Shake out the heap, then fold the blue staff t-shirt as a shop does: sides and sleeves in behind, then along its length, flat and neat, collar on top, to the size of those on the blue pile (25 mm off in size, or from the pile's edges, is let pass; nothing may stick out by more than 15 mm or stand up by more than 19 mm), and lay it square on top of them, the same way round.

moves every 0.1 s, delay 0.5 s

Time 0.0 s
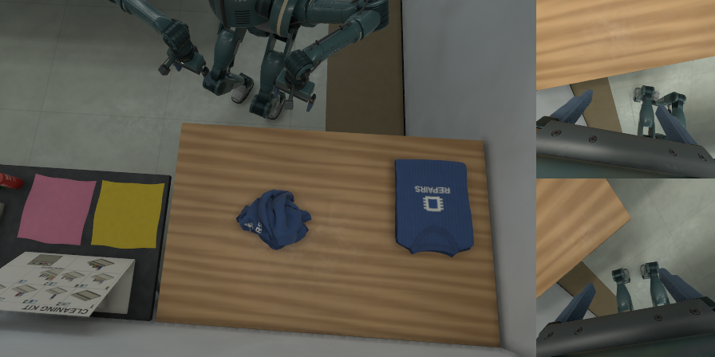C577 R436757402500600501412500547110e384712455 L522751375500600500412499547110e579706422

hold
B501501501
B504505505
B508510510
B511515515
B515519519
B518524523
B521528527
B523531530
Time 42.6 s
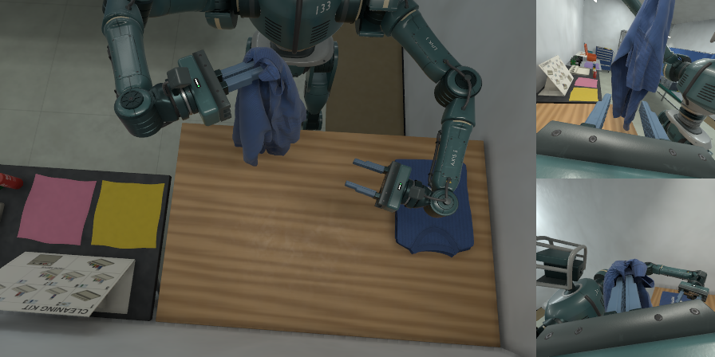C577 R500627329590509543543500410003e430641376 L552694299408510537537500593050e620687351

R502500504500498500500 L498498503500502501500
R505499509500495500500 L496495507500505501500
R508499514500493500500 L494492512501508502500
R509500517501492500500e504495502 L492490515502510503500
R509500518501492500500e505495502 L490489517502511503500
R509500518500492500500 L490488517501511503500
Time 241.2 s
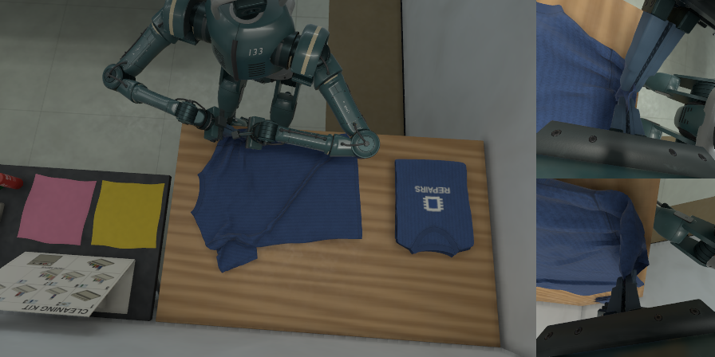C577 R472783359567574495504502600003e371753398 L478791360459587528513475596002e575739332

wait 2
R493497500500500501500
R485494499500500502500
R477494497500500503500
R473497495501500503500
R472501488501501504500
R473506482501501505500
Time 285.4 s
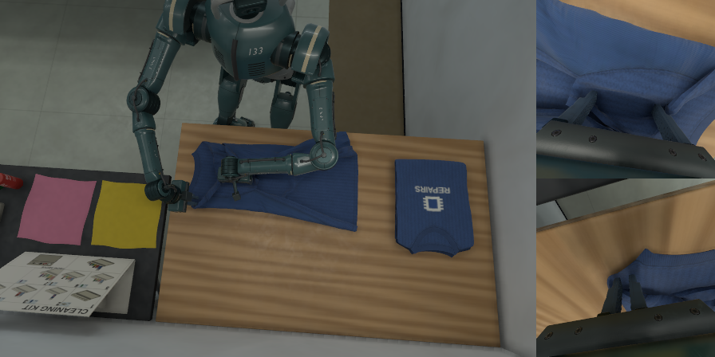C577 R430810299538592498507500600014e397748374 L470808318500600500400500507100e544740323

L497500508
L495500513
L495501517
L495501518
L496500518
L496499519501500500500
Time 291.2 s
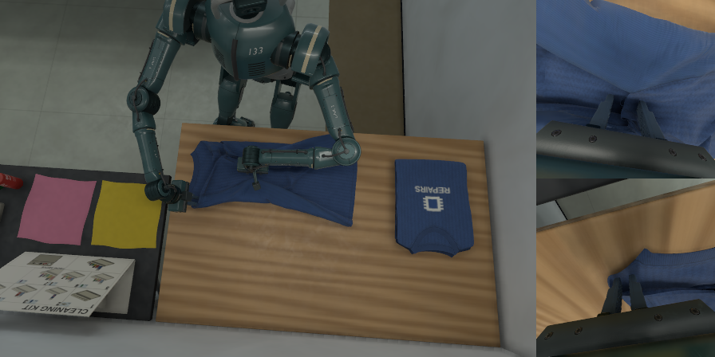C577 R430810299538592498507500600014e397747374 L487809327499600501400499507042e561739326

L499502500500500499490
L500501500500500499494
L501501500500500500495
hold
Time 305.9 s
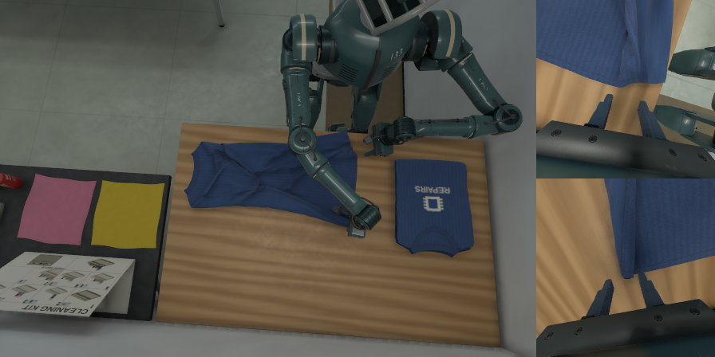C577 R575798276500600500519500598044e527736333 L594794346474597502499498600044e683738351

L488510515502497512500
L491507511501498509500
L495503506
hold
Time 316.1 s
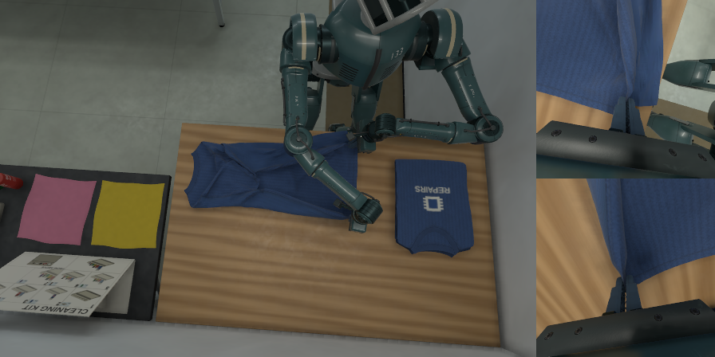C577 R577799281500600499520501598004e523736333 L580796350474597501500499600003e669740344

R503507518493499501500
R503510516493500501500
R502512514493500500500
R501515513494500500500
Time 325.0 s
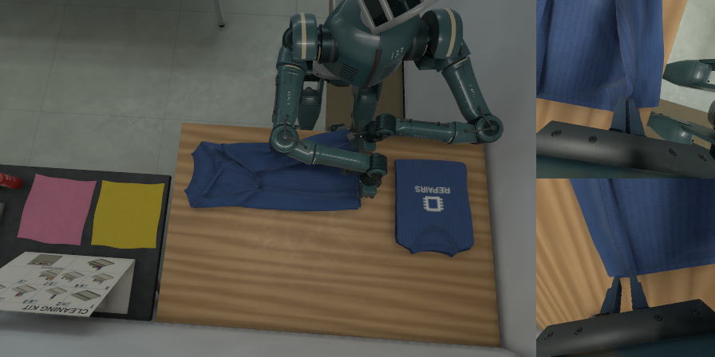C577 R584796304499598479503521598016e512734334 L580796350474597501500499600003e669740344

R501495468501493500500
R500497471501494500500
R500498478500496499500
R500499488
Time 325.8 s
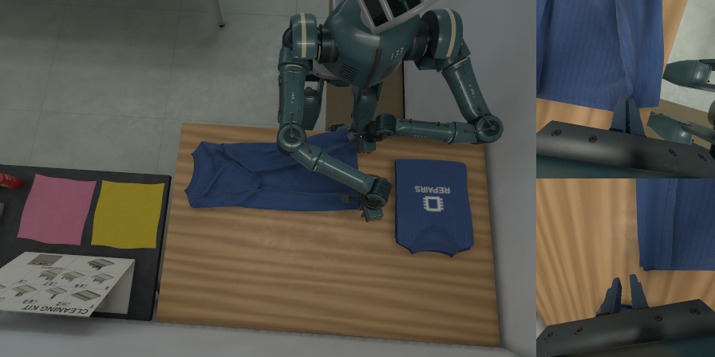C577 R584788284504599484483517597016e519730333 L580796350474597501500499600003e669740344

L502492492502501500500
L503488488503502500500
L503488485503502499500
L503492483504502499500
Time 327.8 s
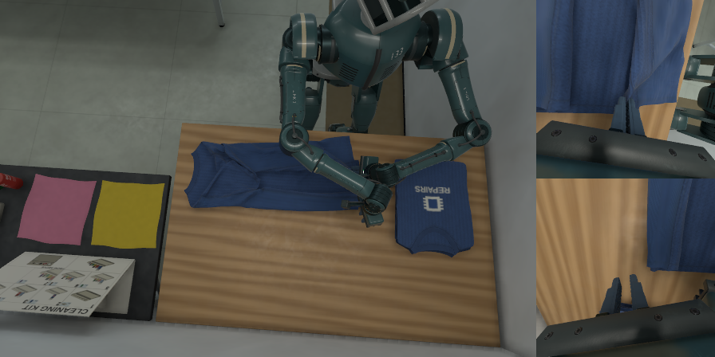C577 R584788281505598483482518597016e520730333 L583803328476592532508469595003e664746343

R499500496500498501500 L501496496498500501500
R497500492500497501500 L501493492496499502500
R495500488500496501500 L501492487494498503500
R494500485500495501500 L501492484493498504500
R493500484500494501500 L501495483493499504500e506495501
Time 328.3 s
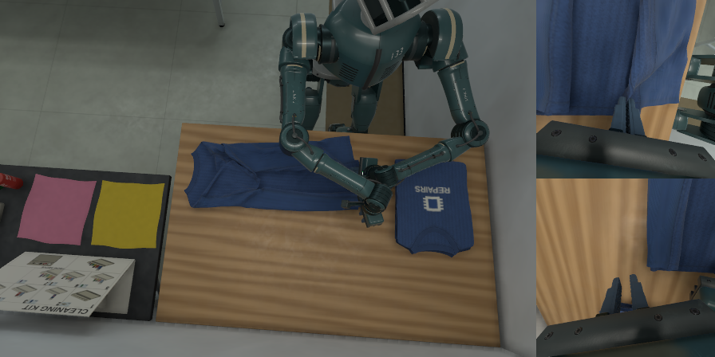C577 R584788281505598483482518597016e520730333 L583805328476591533508468594003e663747343

R492500484499493501500 L501499483493499504500e505496501
R492500485499492501500 L500505483494499503500
R492500487499491501500 L500509484496499503500
R493500490500493501500 L500510487497499502500
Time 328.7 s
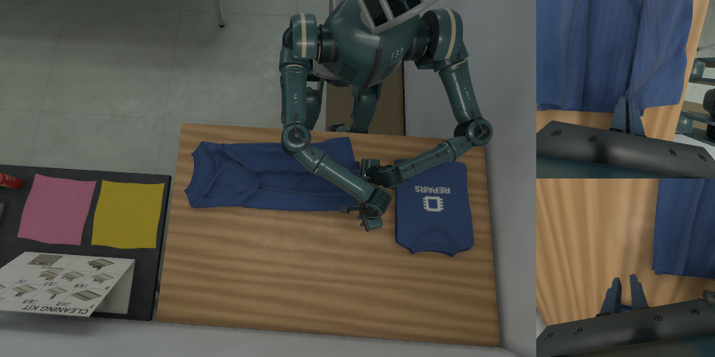C577 R583788278504599483478517596016e521730333 L583802324473592528507473596003e664745343

R494500493500495501500 L500508491497499501500
R497500497 L500505495
hold
hold
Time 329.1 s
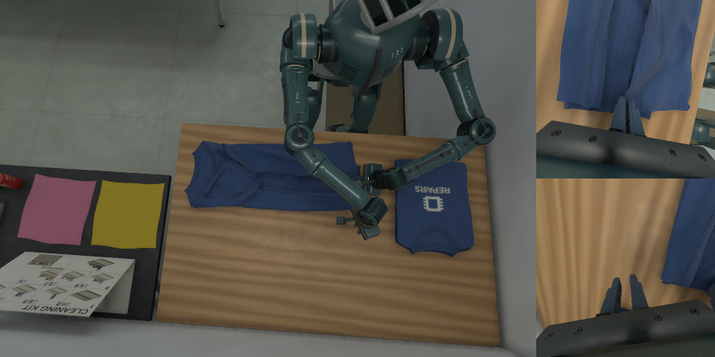C577 R579788270505598483466517592016e524730333 L583802316467593517507484598003e666744344

hold
hold
hold
L500499500
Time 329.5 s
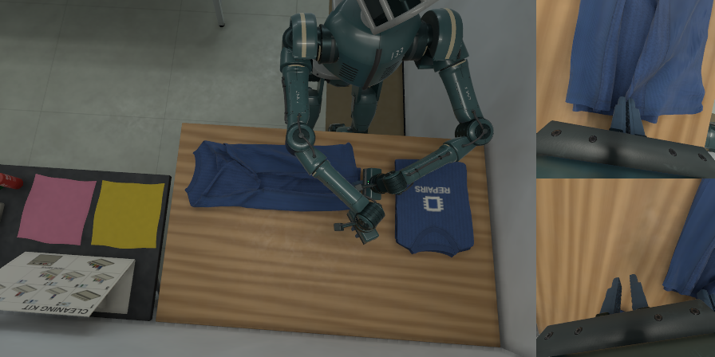C577 R577788268505598483460517590016e524730333 L583805312465593514506487599003e666746344

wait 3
R497500499500498500500 L500497497499500501500
R494500499500495501500 L500494493497500501500
R490500498499493501500 L500493489495499501500
R488500498499491502500 L499493487494498501500
R486500498500490502500 L499495485493498501500
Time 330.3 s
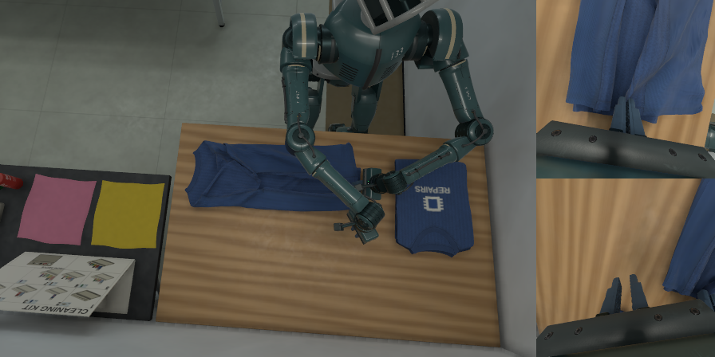C577 R577788268505598483460517590016e524730333 L583805312465593514506487599003e666746344

R485500498500490502500 L500498484493499501500
R485500498500491501500 L500502484493499501500
R486500498499491501500 L500505485493499500500
R489500499499493501500 L499506488494499499500
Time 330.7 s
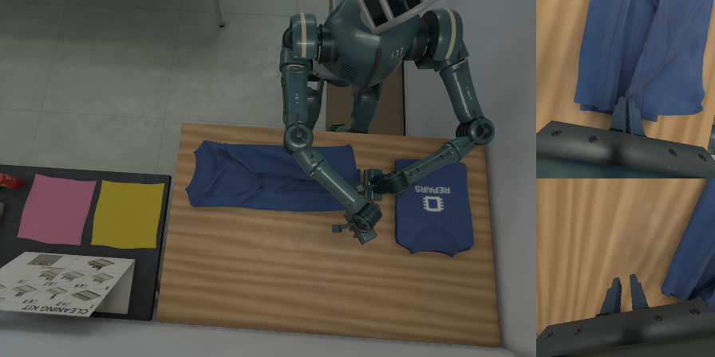C577 R574788267505598483454517587016e522730333 L583803310464593510505491599003e666745344

R491500499500495501500 L500505491495499499500
L500503495
hold
hold
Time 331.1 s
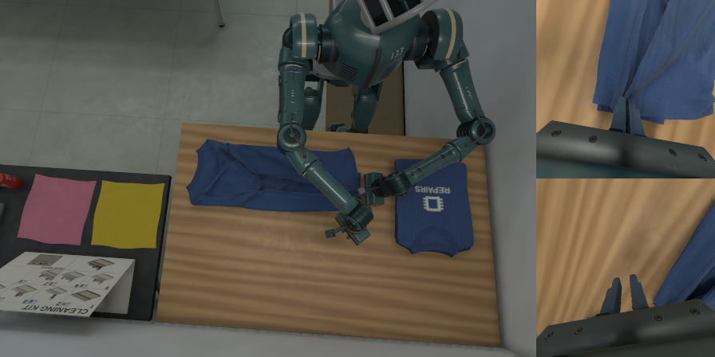C577 R568788266505598483442516579016e517730333 L583802303462593500503502600003e666745344

R500500500
hold
L500500500500500500513
L500501500
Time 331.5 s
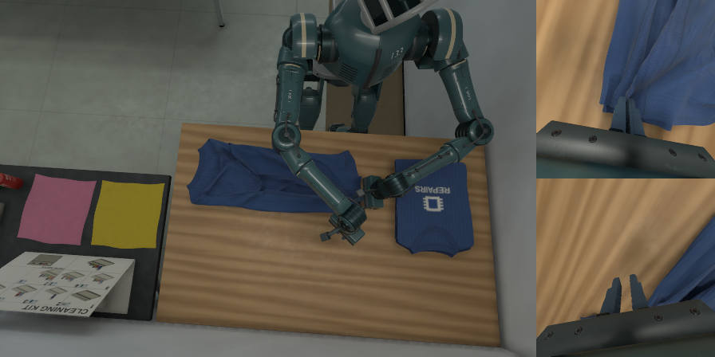C577 R564788266505598483435516574016e514730333 L582804299463593493502508600003e665745344

L500502499
L500502499
L500502498
L500502498
hold
L500501499
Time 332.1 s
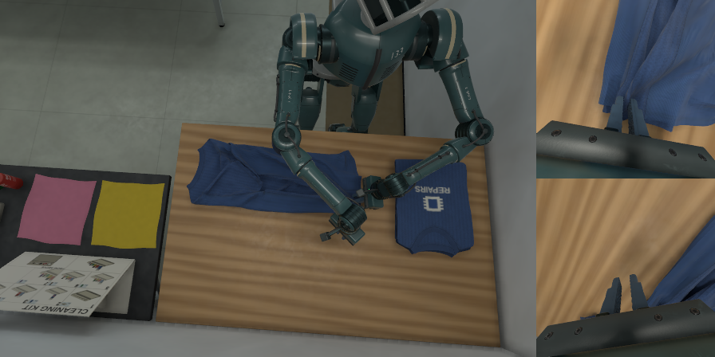C577 R564788266505598483435516574016e514730333 L582804299463593493502508600011e665746344

hold
hold
hold
R501500501500498501518 L501492497501498499500
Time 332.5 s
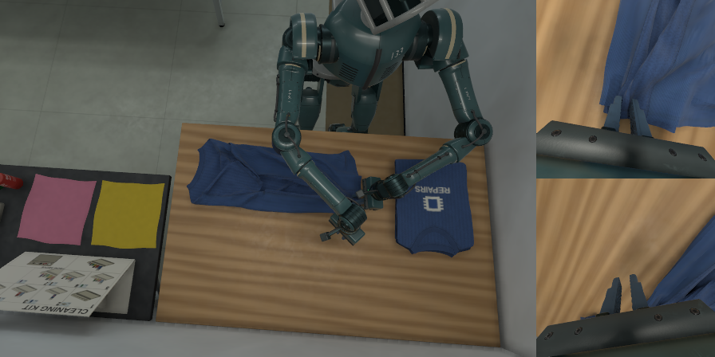C577 R564788266505598483435516575016e514730333 L582805298463593493502508600016e665746343

R501500502501497501500 L503485495502496497500e497487495
R502500503502495501500 L503482496503493496500
R503500505502494502500 L503484500504489495500
R504500506502493502500 L503486507505487495500
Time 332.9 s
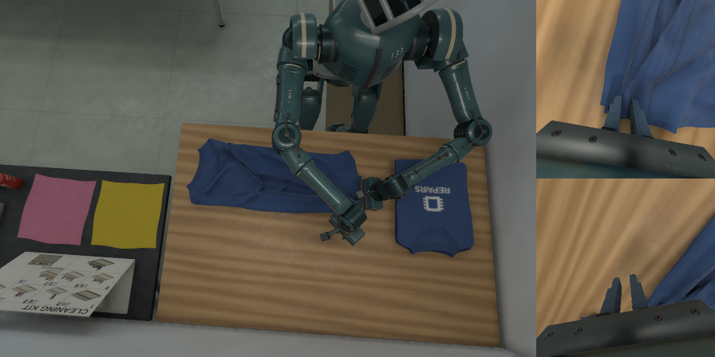C577 R564788266505598483435516575016e514730333 L582805298463593493502508600016e665746343

R505501507502492502500 L502488513505486496500
R505502508502491502500 L502490517505485496500
R506502509502491502500 L503492521505485496500
R506502509502492502500 L503493524505485496500
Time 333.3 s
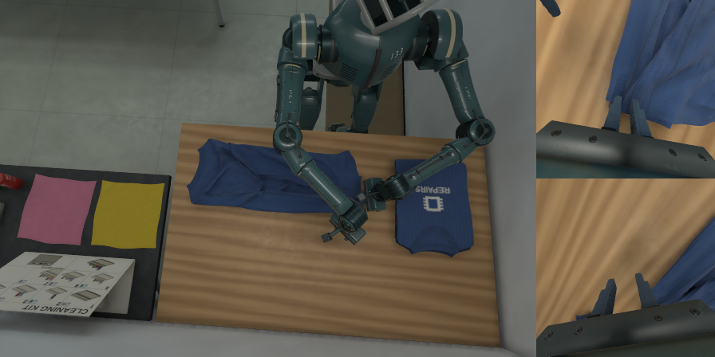C577 R565788267505599485432514572034e515730333 L583800297467594493496506600016e664742342

R506502509502492502500 L503494525505484496500
R506502510502491502500 L502496525505484496500e503491500
R506502510502491502500 L502497524505485496500e502493500
R506503510501492501500 L502498522504485497500e501497500
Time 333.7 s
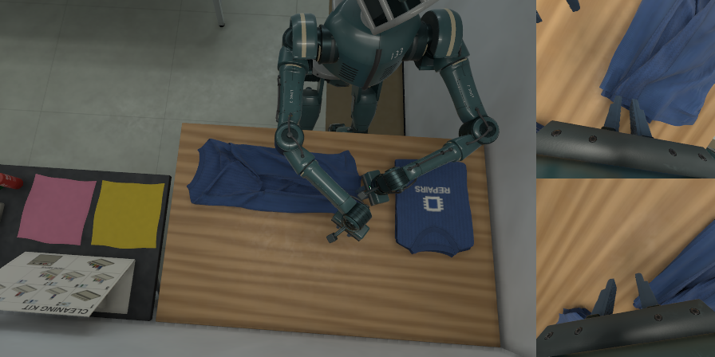C577 R567789270503599489422509562034e516730333 L585794303476597494473499596016e664738341

R506503510501492501500 L501500520504484497500
R505503510502492501500 L501500518503484497500
R506502510502492500500 L499500517502484498500
R506504511501492500500 L498501516502484498500
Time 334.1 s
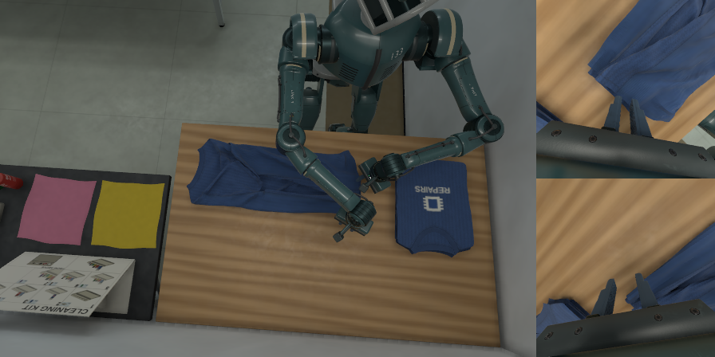C577 R570790274501600492415505552034e517730333 L586792313483598496451495587016e666735341

R505504512501493501500 L497501516502484498500
R505504512501493501500 L496501516502484498500
R506504512501492500500 L496502516502483498500
R506505513502492500500 L495503516502483498500
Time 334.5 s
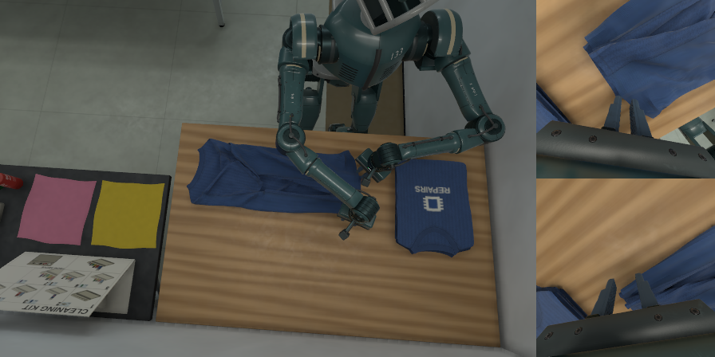C577 R572791278501600494409503542034e517730333 L587792321488599497433494574016e666734341

R505505513502492501500 L494503516502484498500
R506505514501492501500 L494504516502484498500
R506505514501492500500 L493505515502484498500e489502497
R505506514501492500500 L493506515502484498500e488502497
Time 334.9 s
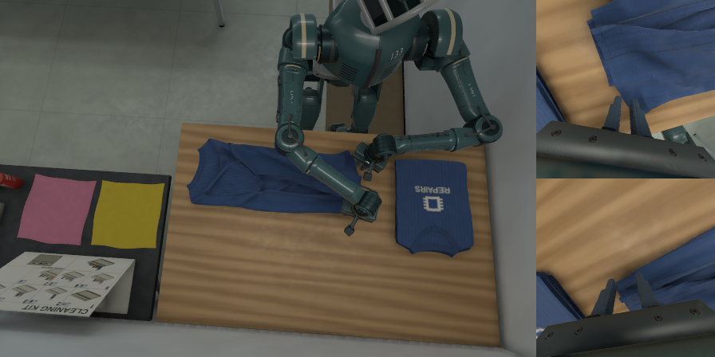C577 R574792283501600495405502532034e516731333 L586792328492600496417495556016e664735341

R505506514502493500500 L492506514502484498500e487503497
R504505512501494501500 L494506511502487498500
R503503509501496501500 L495504508502491499500
R502502505501498500500 L498502504501495500500
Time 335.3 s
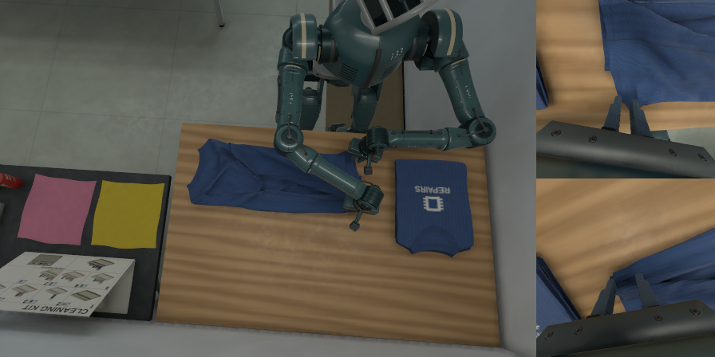C577 R577795290500600498402501518034e516732333 L583794336496600498405497530016e661737340

hold
L500500500
hold
R500500500500500500504 L500501500500500500520
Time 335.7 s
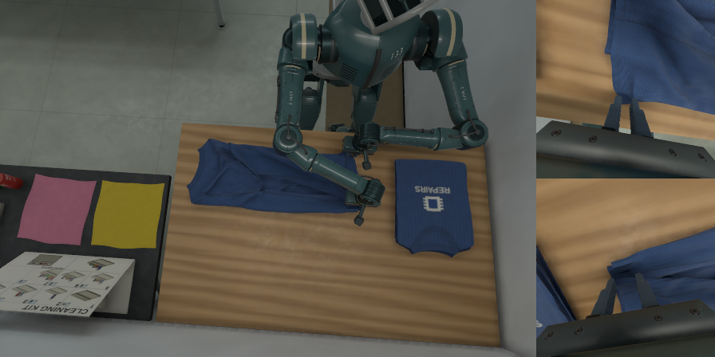C577 R579797295500600499400500508034e515733333 L580796341500600500400500510016e655738339

R500503501 L499503499
R500506502 L498507497
R499510503 L497511496
R499513503 L496514496
R500515503 L497515497
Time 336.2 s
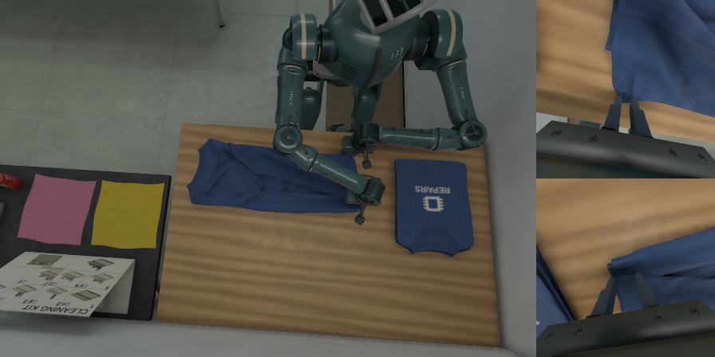C577 R580797296500600500400500507034e515734333 L580797342500600500400500507016e655738339

R500516502 L499515498
R500516500 L500516499
R500515500 L499515500
R500512500 L499512500
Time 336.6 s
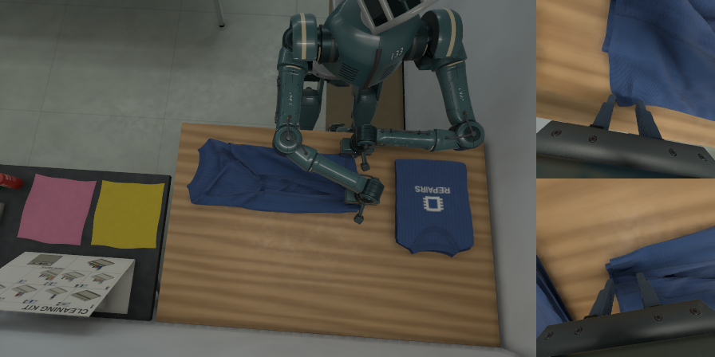C577 R580800297500600500400500507038e515735334 L579800341500600500400500507036e654740339

R500509500 L500509500
L500505500
hold
hold
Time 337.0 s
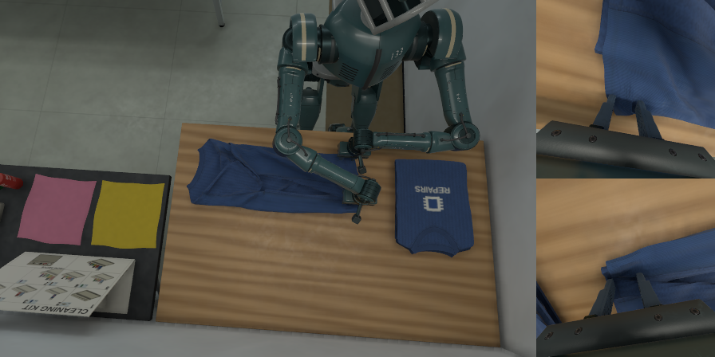C577 R580807298500600500400500507038e515738334 L578807340500600500400500507036e653744339

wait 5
R500503501500500500490 L501502500500500500490
R500503501500500500490 L501502500500500500490
R500503500500500500490 L500502500500500500490
R500503500500500501490 L500502500500500500490
R499503500500500501490 L500502500500500500490
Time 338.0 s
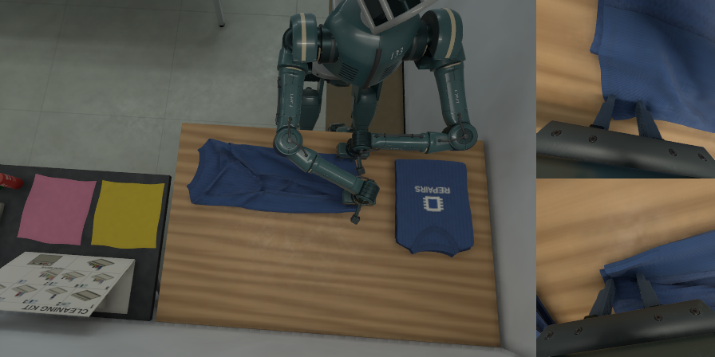C577 R579810298500600500400500507038e516740334 L578810340500600500400500507036e653746340

R499503500500500500490 L501502500500500500492
R499503500500500500492 L501502500500500499494
hold
R499503500500500501495
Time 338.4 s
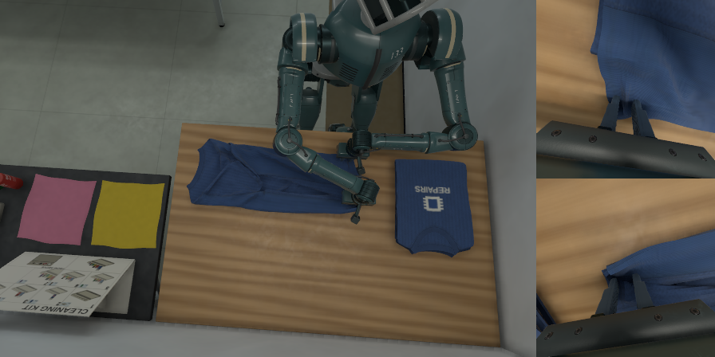C577 R580810298501600500400501507025e516740334 L578810340500600500400500507022e653746340

hold
hold
hold
hold
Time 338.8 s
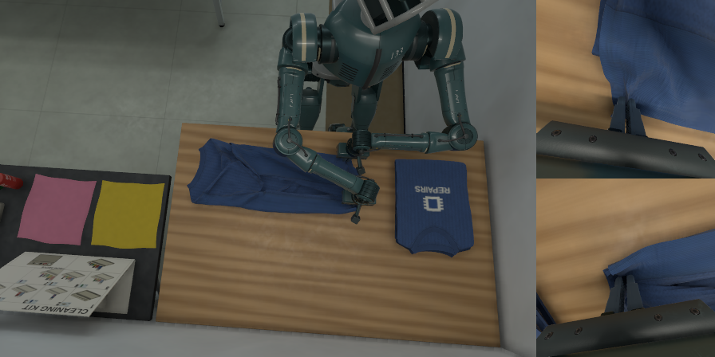C577 R580810298501600500400501507007e516740334 L578810340500600500400500507005e653746340

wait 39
R499499500 L501498500
R500495500 L501493500
R500489500 L501487499500500500495
R501484500 L501483500500500501500
R500481500501500503500 L500482500500500503500
R498481501501500506500 L498481500501500506500
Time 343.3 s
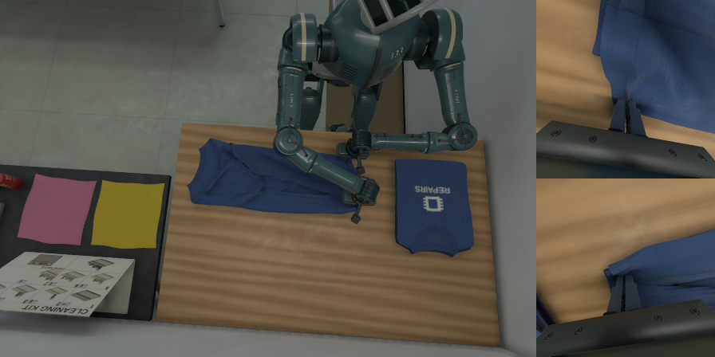C577 R580810298500600499400500507003e516740334 L578810340500600500400500507004e652746340

R496482501500500508500 L496481500501500508500e514494502
R494483501501500510500 L495482500501500509500e513493502
R495485500501501509500 L495486500500500508500
R497490500500500506500 L497490500500500506500
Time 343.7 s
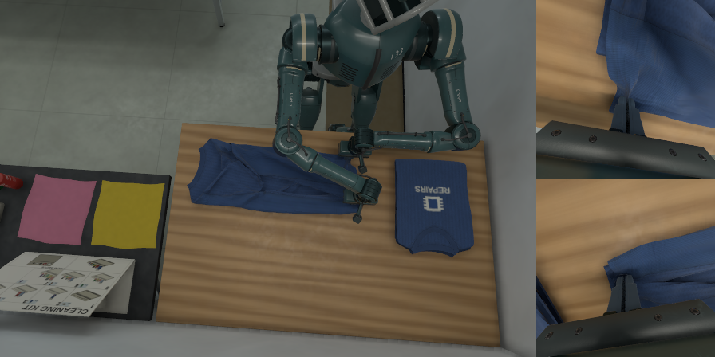C577 R580805298500600499400500507003e515738334 L578805340500600500400500507002e653743339

R498494500500500503500 L498494500500500504500
hold
L500501500
hold
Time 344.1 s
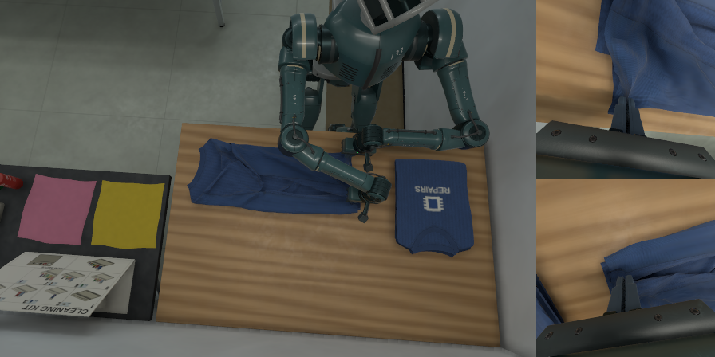C577 R578796298487599501401487507003e519732333 L576796340487599501401487507002e658741340

hold
L500500500
hold
hold
hold
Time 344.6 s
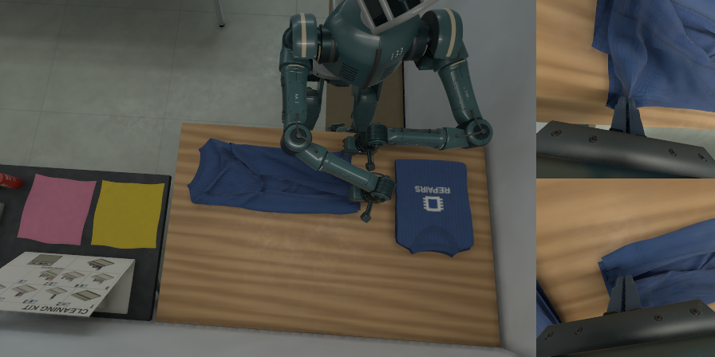C577 R577794298483599501402483507003e521730333 L576794340482598501402482507002e661740341

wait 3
R501504499 L502504500500500499500
R503509499500500499500 L503509500500500497500
R505514498500500498500 L505515499500500495500
R505517497500500498500 L505519499500500494500
R505519498499500498500 L505521499500500493500
R504519498 L504520500499500492500
R502515498 L503516500499500493500
R501511499 L501511499500500495500
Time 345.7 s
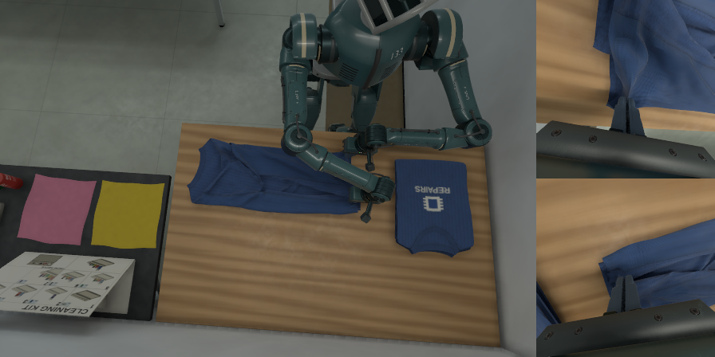C577 R578796298484599501402483507003e522731333 L576796340484599501401484507002e660741341

R500506500 L501506499500500497500
hold
hold
L500500500
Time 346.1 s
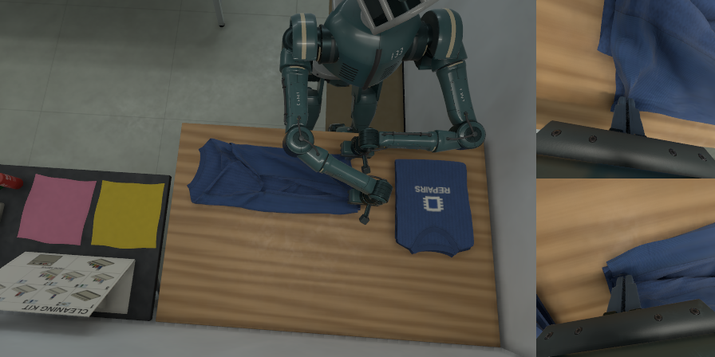C577 R580803297486599501401486507003e524736333 L578804340493600501400493507002e656743340

hold
R500500500501500500540
R502500499501500500540
R504499499500500500537
